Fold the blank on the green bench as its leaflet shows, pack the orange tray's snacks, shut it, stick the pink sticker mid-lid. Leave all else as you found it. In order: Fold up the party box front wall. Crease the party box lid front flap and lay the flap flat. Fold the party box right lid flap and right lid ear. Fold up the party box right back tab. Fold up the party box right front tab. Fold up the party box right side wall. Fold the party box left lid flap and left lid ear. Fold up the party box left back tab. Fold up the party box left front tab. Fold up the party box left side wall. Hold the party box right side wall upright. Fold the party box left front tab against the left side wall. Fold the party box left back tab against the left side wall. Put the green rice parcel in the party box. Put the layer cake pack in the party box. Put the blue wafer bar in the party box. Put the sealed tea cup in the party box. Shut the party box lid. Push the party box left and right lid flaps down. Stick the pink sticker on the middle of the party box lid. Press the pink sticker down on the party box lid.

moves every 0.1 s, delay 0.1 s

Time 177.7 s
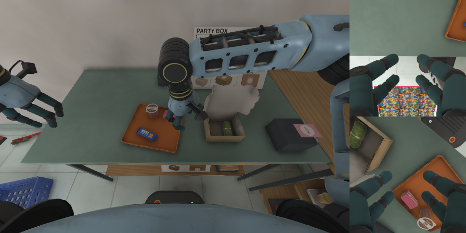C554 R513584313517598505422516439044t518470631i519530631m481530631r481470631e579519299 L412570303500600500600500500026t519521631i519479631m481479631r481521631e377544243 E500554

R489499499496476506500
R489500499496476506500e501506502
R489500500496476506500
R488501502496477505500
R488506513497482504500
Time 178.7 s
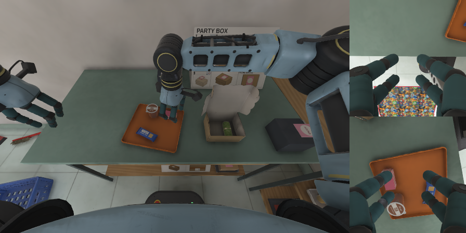C554 R502589325503600500462501407044t518470631i519530631m481530631r481470631e575528303 L412570303500600500600500500026t519521631i519479631m481479631r481521631e377544243 E500554

R489519544500492502500e475515506
R489518542500493502500
R493513530
R497507517
hold
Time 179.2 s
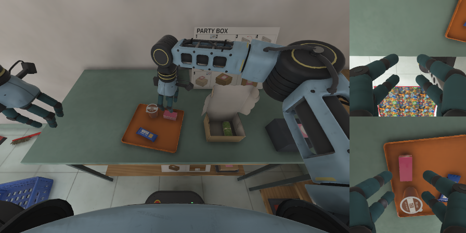C554 R498596341501600499472499404044t518470631i519530631m481530631r481470631e566534305 L412570303500600500600500500026t519521631i519479631m481479631r481521631e377544242 E500554

hold
hold
hold
R500509499
R500519498
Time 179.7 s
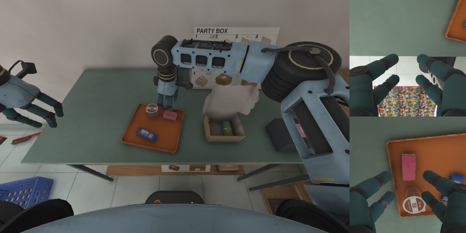C554 R498597342500600500472500404044t518470631i519530631m481530631r481470631e565535306 L412570303500600500600500500026t519521631i519479631m481479631r481521631e377544242 E500554

R501527497500499500500
R501529497
R502529497
R501528498
R501527498e496511501
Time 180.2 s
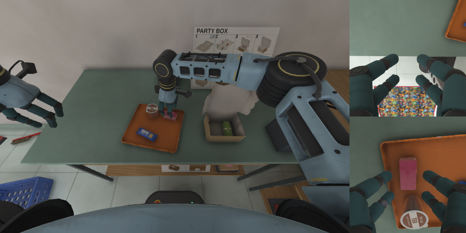C554 R498608342500600500472500404044t518470631i519530631m481530631r481470631e565540306 L412570303500600500600500500026t519521631i519479631m481479631r481521631e377544242 E500554

R501525499
R501517499
R501509499
hold
hold
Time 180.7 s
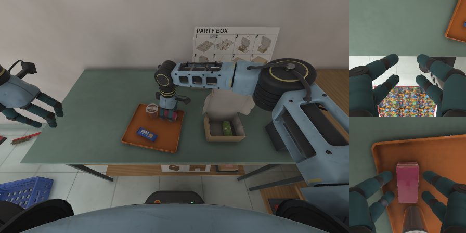C554 R498615342500600500473500404044t518470631i519530631m481530631r481470631e564543306 L412570303500600500600500500026t519521631i519479631m481479631r481521631e377544242 E500554

hold
Rt500505500i500495500m500495500r500505500
hold
Rt500505500i500495500r500505500
Rt500505500i500495500m500496500r500505500
Rt500505500i500495500m500496500r500505500
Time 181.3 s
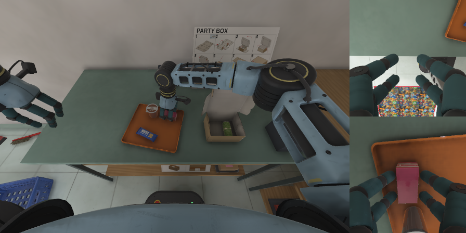C554 R498616342500600500472500404034t518475631i519525631m481526631r481475631e564543306 L412570303500600500600500500026t519521631i519479631m481479631r481521631e377544242 E500554

Rt500505500i500495500m500496500r500505500
Rt500505500i500495500m500496500r500505500
Rt501500500i500500499m500496500r500503500
Rt500503499i500495498m500496499r500505498
R501500499t500508497i500487496m500489497r500512496
Rt500513495i500480493m500482493r500519492
Rt500513495i500479493m500481493r500520492
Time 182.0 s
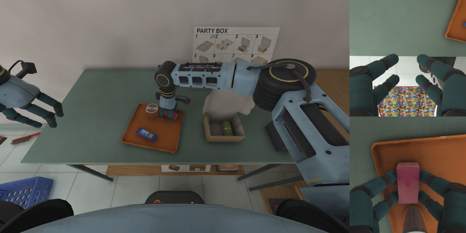C554 R498616342500600500472500404026t519480631i519521631m481522631r481480631e564543306 L412570303500600500600500500026t519521631i519479631m481479631r481521631e377544242 E500554

hold
hold
R501482499t500512496
R501464499m500481493
R501450499
R502446496e504474497
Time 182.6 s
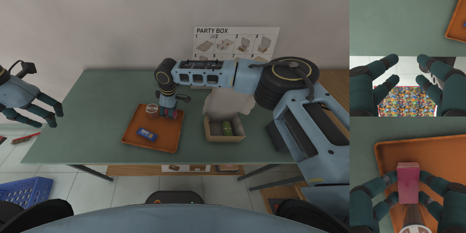C554 R498611342500600500472500404024t519481630i519521631m481521631r481481631e564541306 L412570303500600500600500500026t519521631i519479631m481479631r481521631e377544242 E500554

R506453481500504501500e514474496
R511461465499507501500e525476494
R515468452499510501500e531479493
R517471446498511501500e532480491
R517472443498511501500
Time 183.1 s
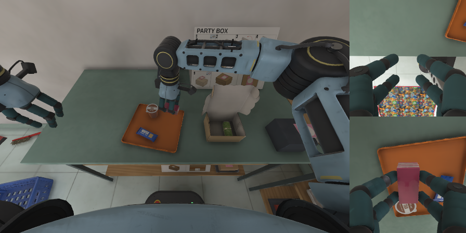C554 R500593333499600500467500406024t519481630i519521631m481521631r481481631e572531304 L412570303501600500600499500026t519521631i519479631m481479631r481521631e377544242 E500554

R517474445498512501500
R515481460497514502500
R513489477497517502500
R512496491496519502500
R511499497497520502500
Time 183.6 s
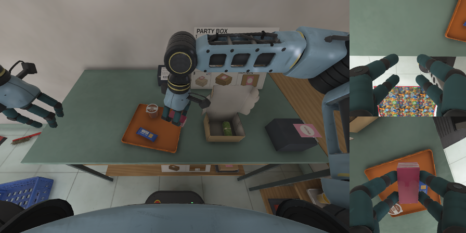C554 R506584315496600499450497413024t519481630i519521631m481521631r481481631e583526301 L412570303501600500600499500026t519521631i519479631m481479631r481521631e377545243 E500554

R511500499497521503500e513499495
R511500499497521503500e513498494
R511499498497521503500
R511499499498521502500
R510499499498520502500
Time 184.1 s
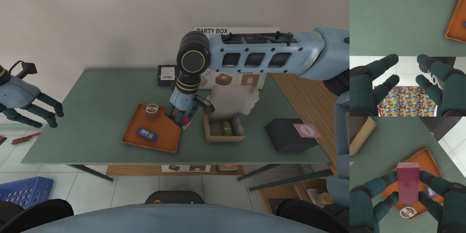C554 R510584315492600497427492432024t519481630i519521631m481521631r481481631e589525298 L412570303500600500600500500026t519521631i519479631m481479631r481521631e377545243 E500554

R511502499498520502500
R515512499498519503500
R519523499498518503500
R523531499498518503500
R526533499498518502500e524513489
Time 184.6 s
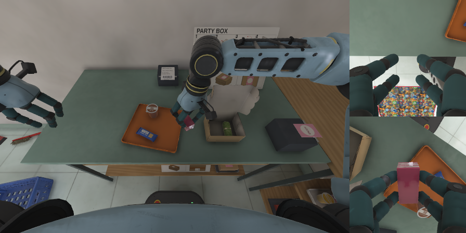C554 R515587315487599497412487455024t519481630i519521631m481521631r481481631e596527296 L412570303501600500600499500026t519521631i519479631m481479631r481521631e377544243 E500554

R532525500498518502500
R539513501498518502500
R545505501498519502500
R548501501498519502500
R549500501498519502500
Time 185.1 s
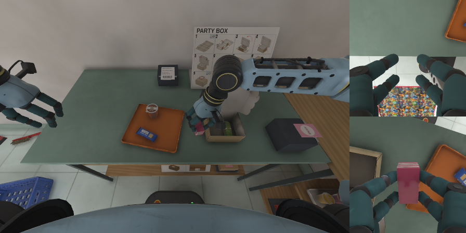C554 R528596315483599498404483479024t519481630i519521631m481521631r481481631e608532288 L412570303501600500600499500026t519521631i519479631m481479631r481521631e377544242 E500554

R548500503498518502500e532508464
R547502513499513501500e524506470
R544505523
R532505521
R518503513
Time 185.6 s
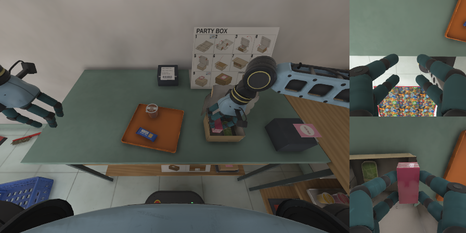C554 R547597319480598500402480501024t519481630i519521631m481521631r481481631e620536275 L412570304500600500600500500026t519521631i519479631m481479631r481521631e376544243 E500554

hold
hold
hold
hold
hold
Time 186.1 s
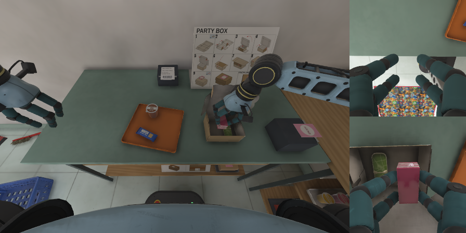C554 R551598322481598500402481501024t519481630i519521631m481521631r481481631e621536274 L412570303500600500600500500026t519521631i519479631m481479631r481521631e376544243 E500554

R500501499
R500510500
R500521500
R500529501
R499533500t500511496m501480492r501518493
R499534501
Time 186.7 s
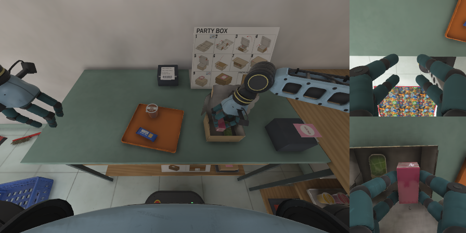C554 R551604323481598500402481501024t519481630i519521631m481521631r481481631e620538275 L412570303500600500600500500026t519521631i519479631m481479631r481521631e376544243 E500554

R500532500
R505524500501501495500
R510514499501500489500
R515507499500500485500e490493512
R515504499500500484500
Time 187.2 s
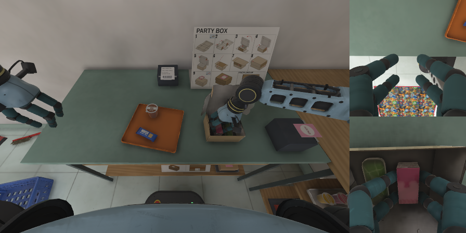C554 R553615323487599500401487501024t519480630i519521631m481521630r481481631e619541278 L412570303500600500600500500026t519521631i519479631m481479631r481521631e376544243 E500554

R511502499500500488500
Rt500509498i501485495m501485495r501514496
R503500499t500503500i500495499m500495499r500505499
Rt500499500i500501500m500501500r500499500
Rt500497500i500503500m500503500r500497500
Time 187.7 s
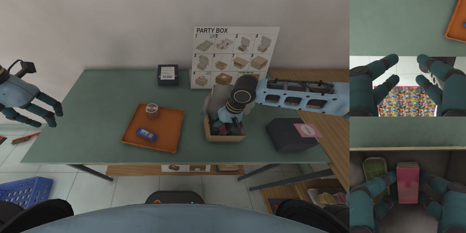C554 R556616323500600500400500501026t519479631i519521631m481522631r481480631e616539281 L412570303500600500600500500026t519521631i519479631m481479631r481521631e376544243 E500554

Rt500497500i500504500m500504500r500497500
Rt500497500
Rm500501500
hold
hold
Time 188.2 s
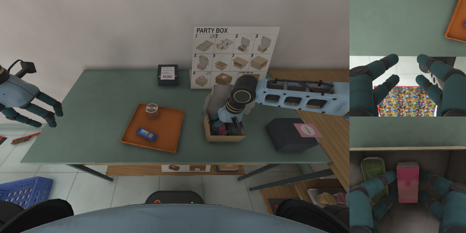C554 R557616323500600500400500501033t519476631i519526631m481525631r481477631e616539281 L412570303500600500600500500026t519521631i519479631m481479631r481521631e376544243 E500554

hold
R501488499t500500499
R501477499
R500468499t500499500r500498500
R500466499
R500465499m500501500r500498500
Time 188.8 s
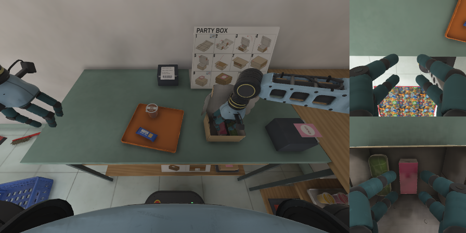C554 R557609323500600500400500501034t519476630i519526631m481525631r481476631e617537279 L412570303500600500600500500026t519521631i519479631m481479631r481521631e376544243 E500554

R499466498t500499501
R495471491
R489478482e500489498
R485483476
R481485474500499500500t500494500i500506500m500505500r500494500
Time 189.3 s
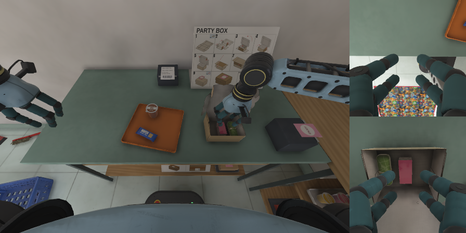C554 R554597320500600500400500501035t519474631i519526631m481526631r481474631e618534278 L412570303500600500600500500026t519521631i519479631m481479631r481521631e376545243 E500554

R470489480500494500500t500493500i500507500m500507500r500493500
R458493487499488500500m500506500
R449496493499483500500
R445497496499481500500e459489536
R444497496500481501500e456489533
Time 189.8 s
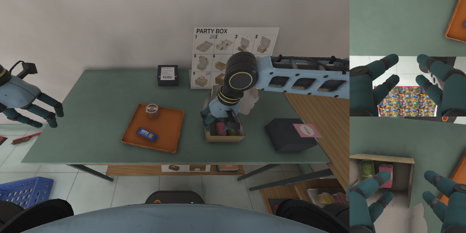C554 R540594314501600500401501488048t519467631i519532631m481532631r481468631e611530284 L412570304500600500600500500026t519521631i519479631m481479631r481521631e376544243 E500554

R444497496500480501500
R446499498500479501500
R447501500500478501500
R448503502500477501500
R448504503501477501500e452504520
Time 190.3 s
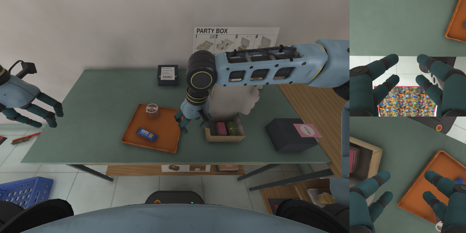C554 R518593314501600499408501460049t519467631i519532631m481532631r481468631e593527297 L412570303500600500600500500026t519521631i519479631m481479631r481521631e377544243 E500554

R448504503501477502500e452503516
R449504504501477502500
R449504504501477501500
R449504504501477501500
R449504504501477501500
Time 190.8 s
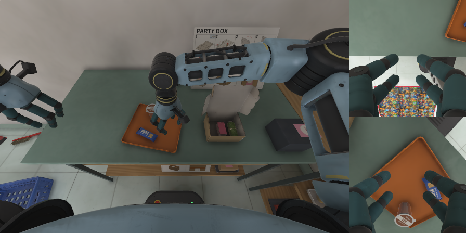C554 R496595315501600499425501433049t519467631i519532631m481532631r481468631e573529304 L412570303500600500600500500026t519521631i519479631m481479631r481521631e377544243 E500554

R449504504500477501500e450508501
R449504504500477501500
R452503503501478501500
R465502502501484501500
hold
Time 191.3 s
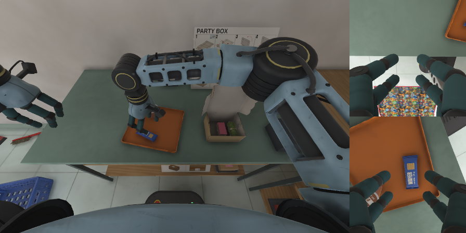C554 R476597317501600499450500414049t519467631i519532631m481532631r481468631e552532304 L412570303500600500600500500026t519521631i519479631m481479631r481521631e377544243 E500554

hold
hold
hold
hold
R500510499
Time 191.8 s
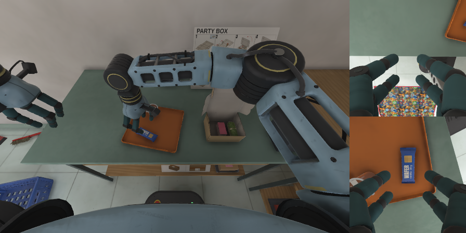C554 R473597317501600500454500411049t519467631i519532631m481532631r481468631e547534304 L412570303500600500600500500026t519521631i519479631m481479631r481521631e377544243 E500554

R500519499
R500527499
R500528499
R501528499
R501526499e497510500
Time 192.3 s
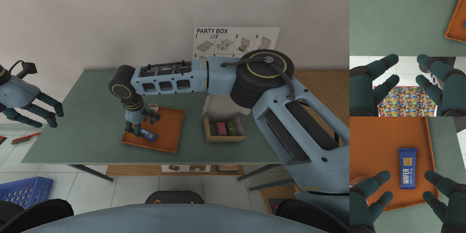C554 R472605317501600500454500411049t519467631i519532631m481532631r481468631e547537304 L412570303500600500600500500026t519521631i519479631m481479631r481521631e377544243 E500554

R501525499
R501523499
R501523499
R501522498
R501516499
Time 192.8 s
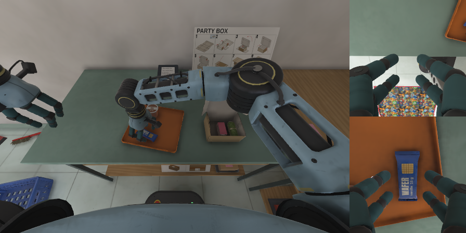C554 R472615317501600500454500411049t519467631i519532631m481532631r481468631e546542304 L412570303500600500600500500026t519521631i519479631m481479631r481521631e377544243 E500554

hold
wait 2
R501501499
Rt500505500i500495500m500495500r500505500
hold
Rt500505500
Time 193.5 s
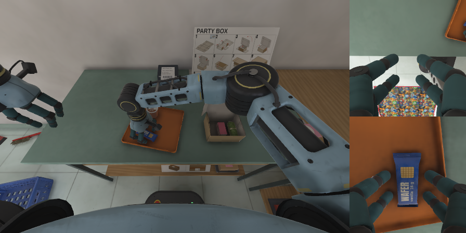C554 R472618317501600500454500411049t519468631i519532631m481532631r481468631e545544304 L412570303500600500600500500026t519521631i519479631m481479631r481521631e377544243 E500554

Rt500506500i500495500m500495500r500505500
Rt500506500i500495500m500495500r500505500
Rt500506500i500495500r500505500
Rt500506500i500495500m500495500r500505500
Rt500506500i500495500m500496500r500505500
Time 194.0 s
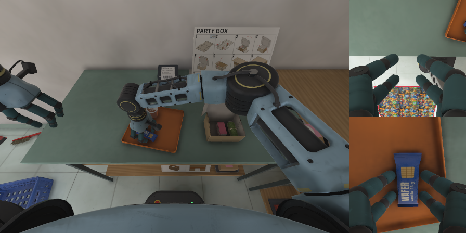C554 R472618317501600500454500411035t519475631i519526631m481525631r481474631e545544304 L412570303500600500600500500026t519521631i519479631m481479631r481521631e377544243 E500554

Rt500502500i500499500m500499500r500501500
Rt500509497i500487496m500488496r500513496
Rt500517494i500475491m500476491r500524491
Rt500522490i500467485m500468485r500532485
Rt500521491m500469486
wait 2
R501483499t500520492
R501466499
R501450499e505474499
